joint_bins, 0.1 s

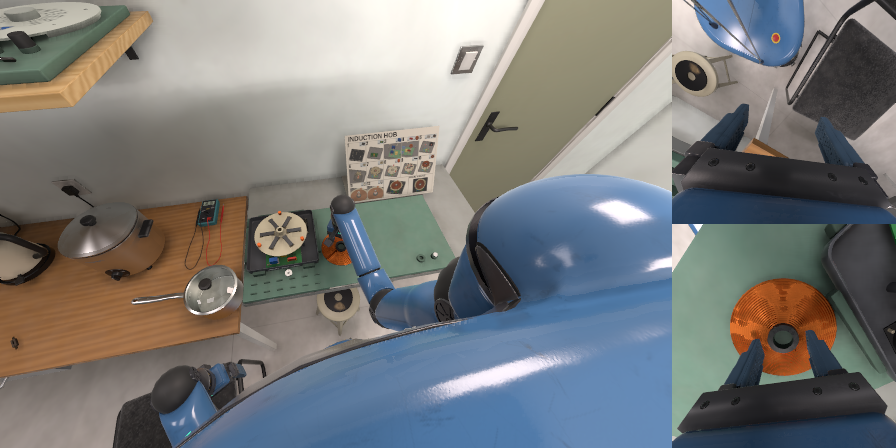R joints 5 8 100 0 -108 42, 480 -249 854, -1 0 -100, 73 69 0, 60. L joints 13 -34 137 0 -103 -2, 221 248 861, 0 0 -100, -20 98 0, 94. Torso joints 705. Base. Camera 94 -32 1620, 51 -26 -82, -45 -89 0

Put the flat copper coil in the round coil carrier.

128 128 126 128 131 128 162 128 128 128 128 128 128 255 128 128 128 128
